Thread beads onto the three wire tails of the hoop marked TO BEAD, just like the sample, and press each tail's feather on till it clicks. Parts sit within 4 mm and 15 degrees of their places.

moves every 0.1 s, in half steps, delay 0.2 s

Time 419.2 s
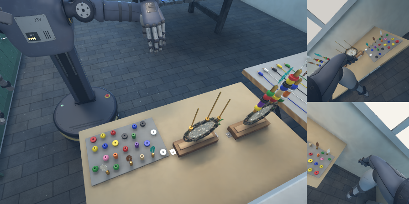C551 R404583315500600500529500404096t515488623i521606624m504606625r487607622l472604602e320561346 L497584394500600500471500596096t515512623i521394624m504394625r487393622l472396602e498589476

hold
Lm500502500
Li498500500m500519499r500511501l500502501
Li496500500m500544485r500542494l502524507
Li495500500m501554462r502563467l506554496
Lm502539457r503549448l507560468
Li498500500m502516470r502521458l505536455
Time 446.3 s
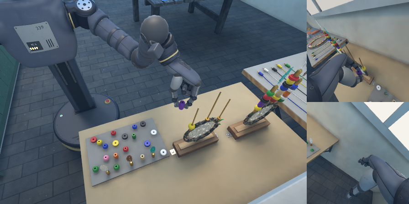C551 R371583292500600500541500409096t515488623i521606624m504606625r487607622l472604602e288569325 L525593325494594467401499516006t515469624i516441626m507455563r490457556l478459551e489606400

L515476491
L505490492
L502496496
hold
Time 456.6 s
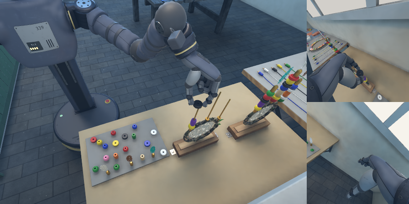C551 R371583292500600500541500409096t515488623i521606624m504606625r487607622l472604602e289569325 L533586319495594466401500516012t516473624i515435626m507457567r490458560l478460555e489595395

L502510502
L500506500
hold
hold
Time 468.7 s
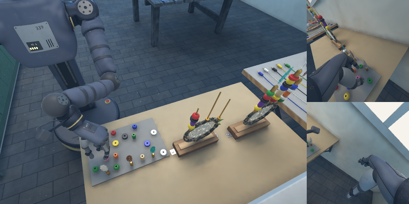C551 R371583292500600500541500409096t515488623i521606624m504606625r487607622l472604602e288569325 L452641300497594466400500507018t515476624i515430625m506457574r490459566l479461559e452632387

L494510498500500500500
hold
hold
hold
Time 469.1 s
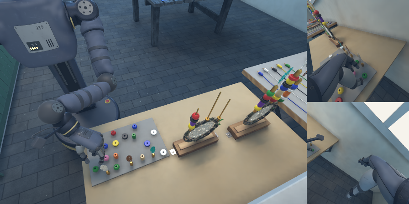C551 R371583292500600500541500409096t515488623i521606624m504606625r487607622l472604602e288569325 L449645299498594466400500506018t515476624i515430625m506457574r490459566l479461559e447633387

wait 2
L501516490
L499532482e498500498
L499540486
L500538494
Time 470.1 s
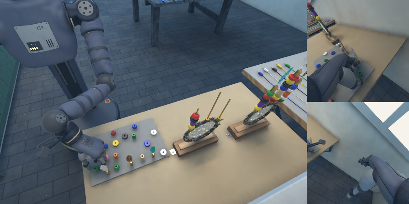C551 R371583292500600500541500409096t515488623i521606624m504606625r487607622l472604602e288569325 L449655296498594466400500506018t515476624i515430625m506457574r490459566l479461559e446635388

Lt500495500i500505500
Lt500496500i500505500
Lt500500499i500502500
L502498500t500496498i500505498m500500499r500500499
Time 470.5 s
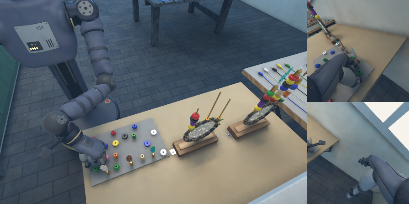C551 R371583292500600500541500409096t515488623i521606624m504606625r487607622l472604602e288569325 L448655296498594466400500507010t515470625i515435626m506456574r490459566l479461559e446635388

L502490504t501491497i501509497m500500497r500500497l500500497
L505476510l501500497
L514456521i501507498m500500497r500500497
L526438528m500500497r500500497l501499497
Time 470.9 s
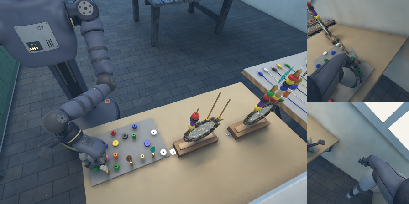C551 R371583292500600500541500409096t515488623i521606624m504606625r487607622l472604602e288569325 L449654296498594466400500506009t515470624i515437625m506456572r490459564l479461558e446635388

L541426533500502500500m500500497
L559422537m500500497r499500497l500500498e553480508
L571424536500502500500m500500497r499500497l500500498
L577428534500504500500
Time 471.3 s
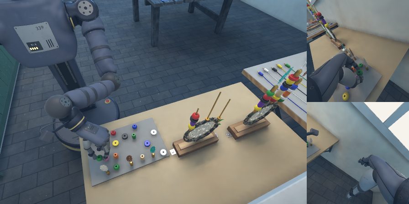C551 R371583292500600500541500409096t515488623i521606624m504606625r487607622l472604602e288569325 L456640303497594466400500507009t515470624i515437625m507456568r491459561l479460554e451634389

L580434533m500500497r500499498l500499498
L584436531
L588440531502502500500
L590440529500504500500t500492498m500499498r500499499l500499499e557466517
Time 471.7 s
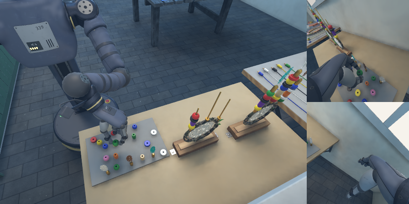C551 R371583292500600500541500409096t515488623i521606624m504606625r487607622l472604602e288569325 L472625310497594465400500509009t515470624i515437625m507456565r490459558l479460552e463629392

L590442529
L592444528500502498500
L592446528r500499499
L590444525500502500500
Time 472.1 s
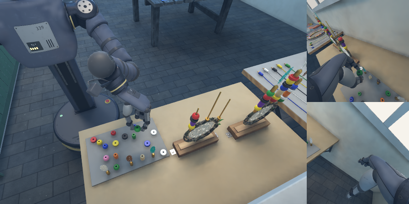C551 R371583292500600500541500409096t515488623i521606624m504606625r487607622l472604602e288569325 L491613316496594466401500511009t515470624i515437625m507455563r490458557l478459551e475622395

L590444523500504500500
L590442523
L591440521500502500500
L589440517498502500500e533442509
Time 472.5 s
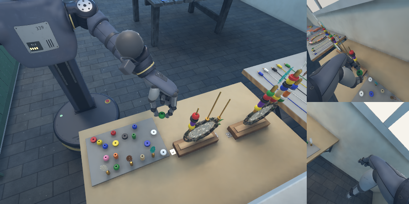C551 R371583292500600500541500409096t515488623i521606624m504606625r487607622l472604602e288569325 L511601322495594467401500514009t515470624i515437625m507455563r490457556l478459551e483614398

L575446510
L558454505
L534468497500500498500
L519480493
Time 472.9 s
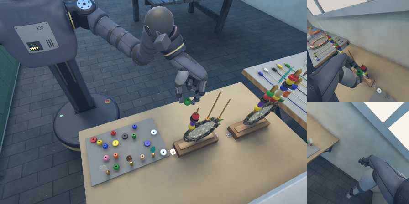C551 R371583292500600500541500409096t515488623i521606624m504606625r487607622l472604602e288569325 L528589325494594466401499515009t515470624i515437625m507455563r490457556l478459551e490602399

L507490493
L502494496
hold
hold
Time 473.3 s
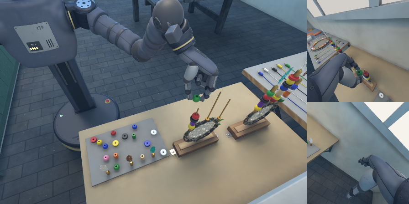C551 R371583292500600500541500409096t515488623i521606624m504606625r487607622l472604602e288569325 L532585323495594466401500515009t515470624i515437625m507455563r490457556l478459551e491597398

hold
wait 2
L503502482502500502500
L507504468502500504500
L506508472502500504500
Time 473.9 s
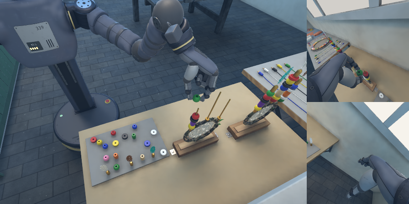C551 R371583292500600500541500409096t515488623i521606624m504606625r487607622l472604602e288569325 L532585323495594466401500515009t515470624i515437625m507455563r490457556l478459551e491597398

L505510486
L506510496
L504510500
L502510500
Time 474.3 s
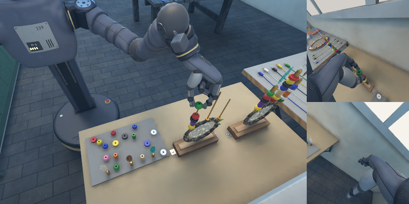C551 R371583292500600500541500409096t515488623i521606624m504606625r487607622l472604602e288569325 L534587318493594468401497515009t515470624i515437625m507455562r490457556l478459551e489593394

L500506500
hold
hold
L500518502
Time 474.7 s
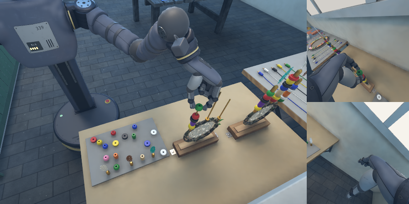C551 R371583292500600500541500409096t515488623i521606624m504606625r487607622l472604602e288569325 L534589318493594467401498515009t515470624i515437625m507455563r490457556l478459551e489595395

L500534500t501494499i501505499
L500532500t500498500i500502500
L500518500t500501500i500499500
L500506500t500502500i500498500
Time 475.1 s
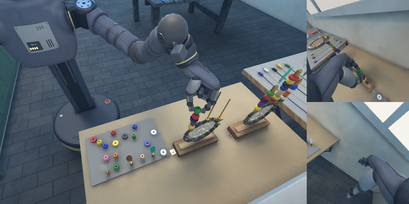C551 R371583292500600500541500409096t515488623i521606624m504606625r487607622l472604602e288569325 L534593318493594467401498515009t515470624i515437625m507455562r490457556l478459551e489597396

L500502502t500503500i500497500
L501498514t500503500i500497500
L502496528t500503500i500497500m500501504r500502502l500501502
L498494548i500497500m500502507r500503504l500502505
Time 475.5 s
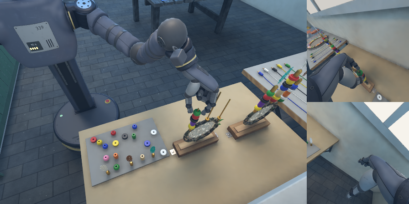C551 R371583292500600500541500409096t515488623i521606624m504606625r487607622l472604602e288569325 L534594318493594467401498515013t515473624i515434625m507455562r490457556l478459551e489599396

L493498564m500502507r500502506l500501504
L471512566500502500500m499500506
L449526560500504500500t501501500i500499500m499499504l501500502e508554551
L428540540500506500500m500500502r500500502e498558544
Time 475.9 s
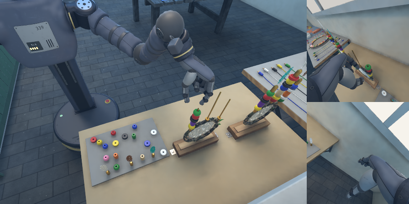C551 R371583292500600500541500409096t515488623i521606624m504606625r487607622l472604602e288569325 L533594329493594467401498515016t514475624i515430625m507457570r490460561l478460555e491604402

L416548523500506500500m500500502r500500502l500500502
L411554511500506500500t500501500r500500502l500500502
L411556505502506502500r500500502
L412556501502506502500r500500502l500500502
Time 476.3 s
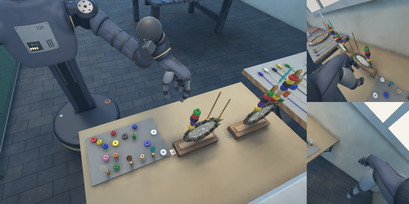C551 R371583292500600500541500409096t515488623i521606624m504606625r487607622l472604602e289569325 L517603337493594467402499518018t515476624i515429626m506457573r490460564l478460557e491616411

L412556499500508500500
L412556499500508500500
L414554499500506500500l501501500
L414556497500506500500
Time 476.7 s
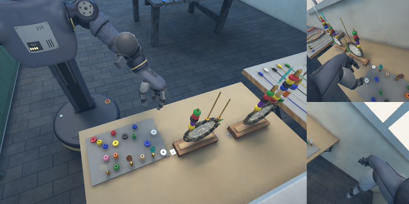C551 R371583292500600500541500409096t515488623i521606624m504606625r487607622l472604602e289569325 L499615338491594467403499523018t515477624i515429626m506457573r490460566l478460559e485627414

L414558497500506500500
L416558497500506500500e467534511
L418560497500506500500
L420564498500506500500
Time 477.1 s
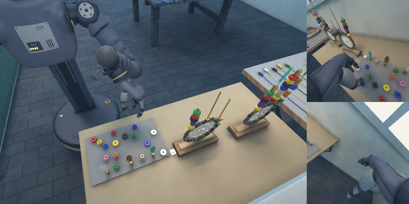C551 R371583292500600500541500409096t515488623i521606624m504606625r487607622l472604602e289569325 L480627337490594467404500527018t515477624i515429626m506457573r490460566l479461559e477637416

L424564498500506500500
L444556499500504500500
L464544499500504500500
L484526499
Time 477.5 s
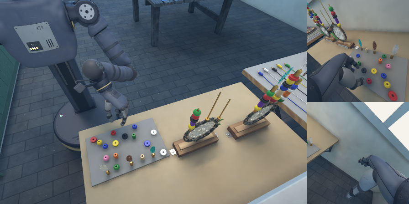C551 R371583292500600500541500409096t515488623i521606624m504606625r487607622l472604602e289569325 L464640337490594467405500531018t515477624i515429626m506457574r490460566l479461559e469644419

L496510500
L500502500
hold
hold
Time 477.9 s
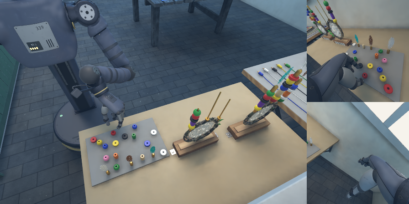C551 R371583292500600500541500409096t515488623i521606624m504606625r487607622l472604602e289569325 L460645337489594468405500532018t515477624i515429626m506457574r490460566l479461559e466647422

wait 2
L497516490
L493530481
L493540485e495506508
L496540494
L500532498
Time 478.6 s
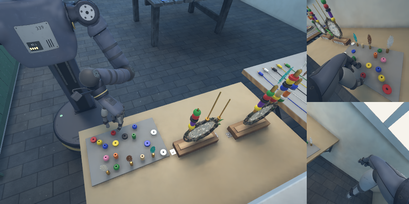C551 R371583292500600500541500409096t515488623i521606624m504606625r487607622l472604602e288569325 L460648335489594468405500532018t515477624i515429626m506457574r490460566l479461559e465648422

L500520500t500497500i500505500
L500510500t500496500
L500504500t500496500i500506500
Lt500497500i500506500
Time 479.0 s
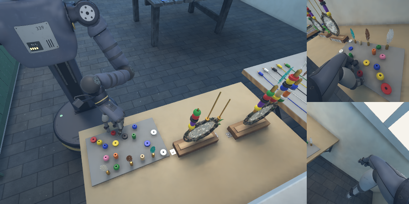C551 R371583292500600500541500409096t515488623i521606624m504606625r487607622l472604602e289569325 L459655334489594468405500532017t515476624i515430626m506457574r490460566l479461559e465649424

Lt500497500i500506500
Lt500497500i501506500
Li500504499
L502490500t500493498i501508497m500500498r500500498l500499498
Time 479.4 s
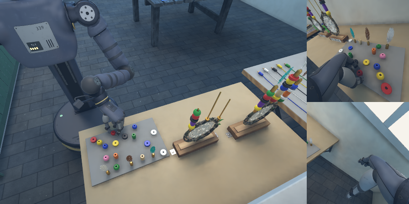C551 R371583292500600500541500409096t515488623i521606624m504606625r487607622l472604602e289569325 L459656334489594468405500532010t515472624i515437626m506457574r490460566l479461559e465649425

L504474500t500492498i501508497m500500497r500500497l501500497
L514452501t501489497i502509497m500500497r500500497l501500497
L526432500500498500500i501508498m500500497r500500497l501500497
L542420499t501490498m500500497r500500497
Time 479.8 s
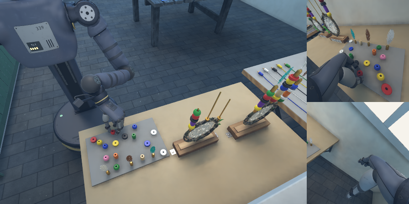C551 R371583292500600500541500409096t515488623i521606624m504606625r487607622l472604602e289569325 L460653334489594468405500532009t515472624i516439625m506457572r490460564l479461558e465648424

L556416499500496500500m500500497r500500497l500500498e535460465
L566418499500494500500e541456469
L572422500500494500500m500500497r500500497l500500498
L574428500500496500500
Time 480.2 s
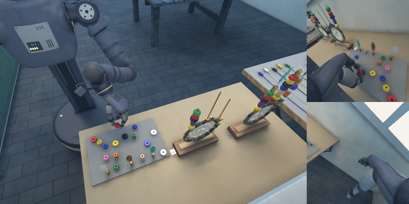C551 R371583292500600500541500409096t515488623i521606624m504606625r487607622l472604602e289569325 L468637334490594467405500531009t515471624i515439626m506456568r491460561l479461554e470643417

L578430500500496500500m500500497r500499498l500499498
L580432500500494500500
L582434501500494500500
L582436501500494498500m500499498r499499499l500499499
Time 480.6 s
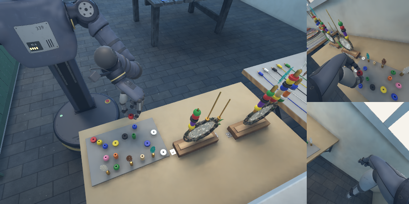C551 R371583292500600500541500409096t515488623i521606624m504606625r487607622l472604602e288569325 L484621333490594467404500528009t515471624i515439626m506456565r491460558l479460552e478633412

L584436501500494498500
L584436501498494500500
L584438499498496500500r500498499l500499500e533442493
L584438499500496498500
